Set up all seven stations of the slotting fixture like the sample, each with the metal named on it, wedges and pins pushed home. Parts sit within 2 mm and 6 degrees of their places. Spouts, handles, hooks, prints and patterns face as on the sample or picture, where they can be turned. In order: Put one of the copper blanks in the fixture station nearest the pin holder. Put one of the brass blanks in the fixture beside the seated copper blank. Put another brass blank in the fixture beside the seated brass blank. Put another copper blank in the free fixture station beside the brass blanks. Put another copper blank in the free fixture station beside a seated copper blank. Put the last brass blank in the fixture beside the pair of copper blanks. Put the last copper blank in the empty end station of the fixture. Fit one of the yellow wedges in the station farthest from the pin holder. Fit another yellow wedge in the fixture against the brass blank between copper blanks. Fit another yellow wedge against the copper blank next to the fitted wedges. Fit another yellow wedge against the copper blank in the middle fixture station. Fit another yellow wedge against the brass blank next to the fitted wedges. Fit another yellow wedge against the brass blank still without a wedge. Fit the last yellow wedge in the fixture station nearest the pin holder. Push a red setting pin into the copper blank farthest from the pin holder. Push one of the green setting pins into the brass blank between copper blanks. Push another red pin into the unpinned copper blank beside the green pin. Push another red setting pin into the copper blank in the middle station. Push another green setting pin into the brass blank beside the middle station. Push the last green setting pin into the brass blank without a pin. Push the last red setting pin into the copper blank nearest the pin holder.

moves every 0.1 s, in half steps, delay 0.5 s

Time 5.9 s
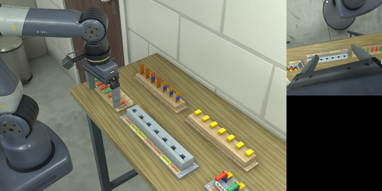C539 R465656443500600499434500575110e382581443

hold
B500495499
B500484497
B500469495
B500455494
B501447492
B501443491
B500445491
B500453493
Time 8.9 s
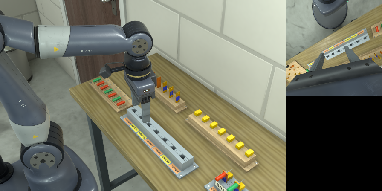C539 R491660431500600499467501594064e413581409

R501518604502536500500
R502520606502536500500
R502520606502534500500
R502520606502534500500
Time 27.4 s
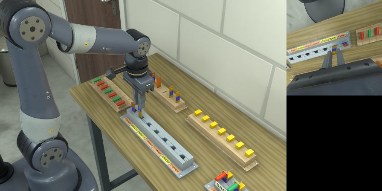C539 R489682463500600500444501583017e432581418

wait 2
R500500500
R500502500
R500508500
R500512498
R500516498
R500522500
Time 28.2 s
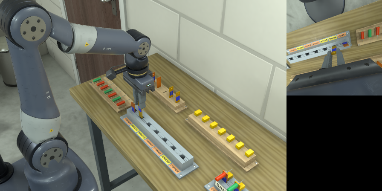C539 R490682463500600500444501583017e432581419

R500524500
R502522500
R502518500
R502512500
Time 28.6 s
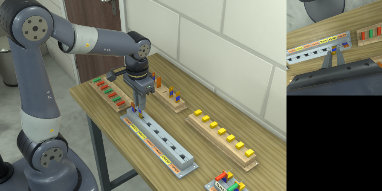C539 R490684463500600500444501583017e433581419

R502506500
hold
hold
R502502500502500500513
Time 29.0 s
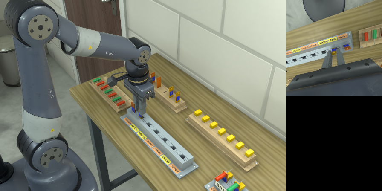C539 R490689463500600499444501583017e435582421

hold
R500502500
hold
R500494498
R500484498
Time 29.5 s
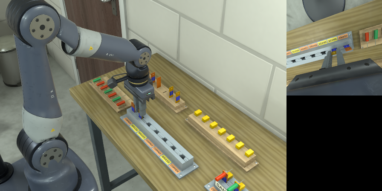C539 R490690463500600500444500583017e436582422

R502480502500492500500
R505482505500480500500
R510484512500470500500
R518488519500464500500
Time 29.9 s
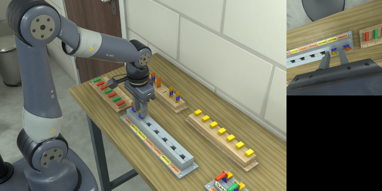C539 R490691463500600500444500583030e436582422

R525490526500462500500
R528492527500462500500
R528494529500460498500
R528496531500460498500
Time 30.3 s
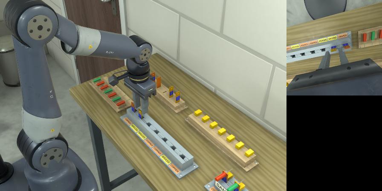C539 R490687464500600500438500579030e435582421

R528496531500462500500
R528496529500462500500
R528496531500462500500
R526498532500462500500
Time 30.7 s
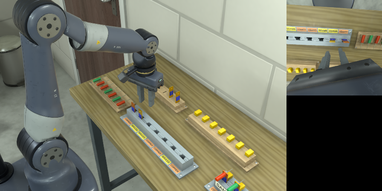C539 R496685470500600500417500556030e439583424

R528500531500460500500
R528500529500460500500
R528500529500462500500
R528500529502462500500
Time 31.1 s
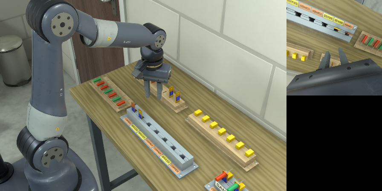C539 R502684477500600500404500529030e444585429

R528502529502462500500
R528504531500460500500
R526506530500460500500
R523508524502462500500
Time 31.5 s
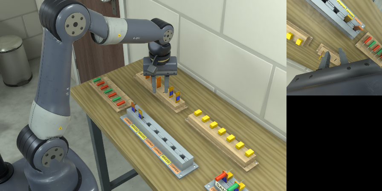C539 R507684483500600499400500503030e450588434

R517510517502464500500
R510512510500466498500
R505514505500474498500
R502518502
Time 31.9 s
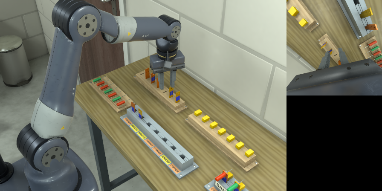C539 R513685490499600500403499474030e456591440

R500518498
R500514498
R500510498
hold
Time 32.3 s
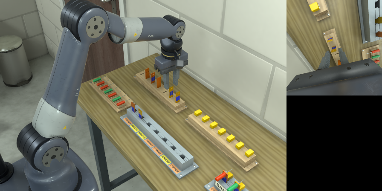C539 R517687495500600500416500446030e460595444

hold
hold
R498500498500500500470
hold
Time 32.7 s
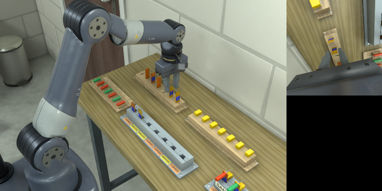C539 R518691495500600500417500444030e461596445

R500498498
hold
hold
hold
R500492498
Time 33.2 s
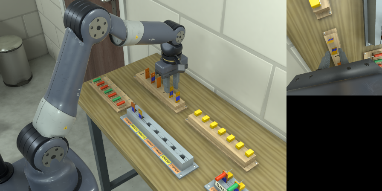C539 R517692495500600500417500444025e461596445

R500478498
R500466498
R500462498
R497462494500506500500
R494468491500520500500
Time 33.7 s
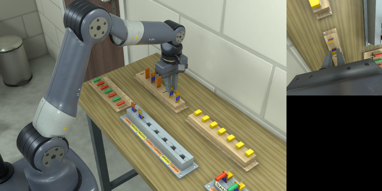C539 R518692495500600500417500444017e461596445

R490476481500530500500
R485482472500536500500
R481486465500538500500
R478488459500540500500
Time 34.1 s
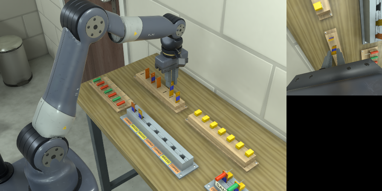C539 R518686495500600500417500444017e460594443

R475490456500540502500
R476492458500538502500
R478494457500538500500
R478496457500538500500
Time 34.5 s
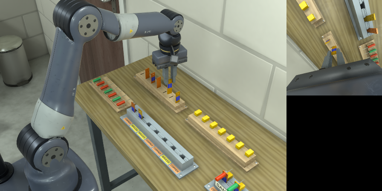C539 R515680491500600500406500465017e456592440

R477498455500540500500
R478500457500540500500
R476500458498538500500
R476500458498538500500
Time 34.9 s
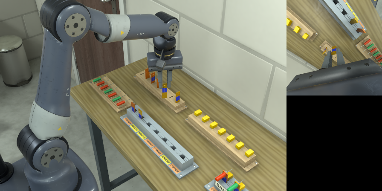C539 R510678482500600500400500494017e451588434

R478500457500538500500
R478502457500538500500
R478502457500538500500
R476502458500540500500
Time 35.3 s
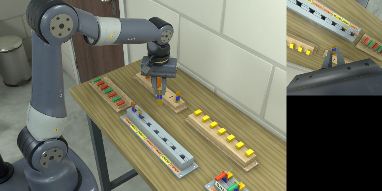C539 R506678473500600500403500524017e445585428

R478504461500538500500
R483506466500538500500
R487506474500538502500
R491506483500534502500
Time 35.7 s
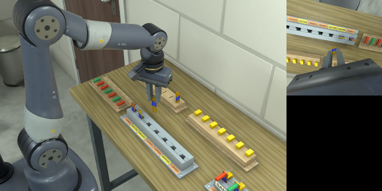C539 R501679464500600500414500551017e439583422

R494508491498524500500
R499508496
R500508500500502500500
hold
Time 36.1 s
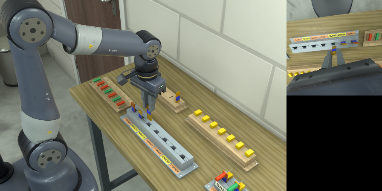C539 R497680456501600500432500574017e433581418

hold
hold
R500500498
R500504498
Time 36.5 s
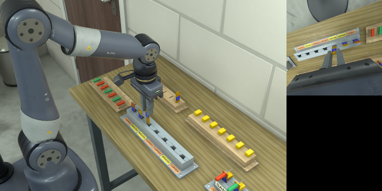C539 R496682454500600499444501583017e433581417

R500508500
R500512500
R500516500
R500522500
R500524500
R500522498
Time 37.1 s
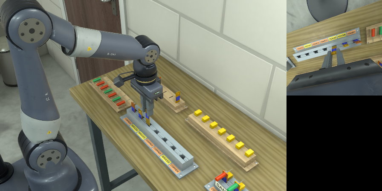C539 R496683454500600500444500583017e433581418

R500518498
R500512500
R500506500
hold
